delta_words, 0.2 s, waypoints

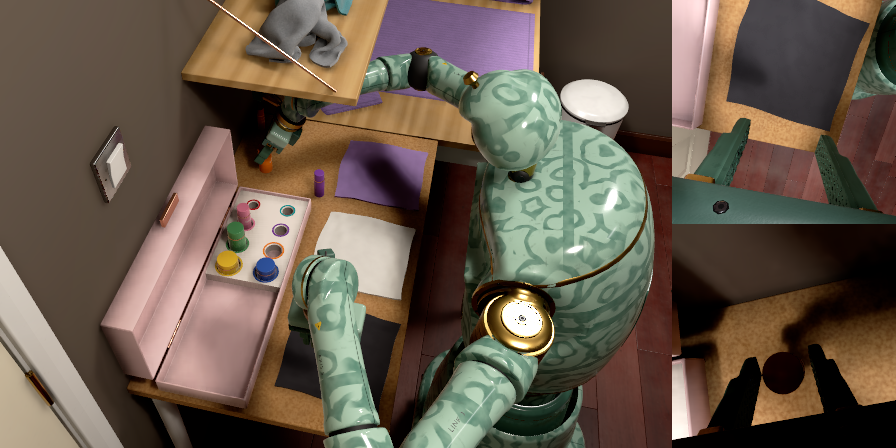R -153 1055 1115, -49 87 10, 20 1 98, 44. L 4 931 536, 3 99 16, 98 1 -21, 60. Base. Camera 1113, 1 76 65, 100 -2 0

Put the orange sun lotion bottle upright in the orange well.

R down 4 L right 0 B500500500
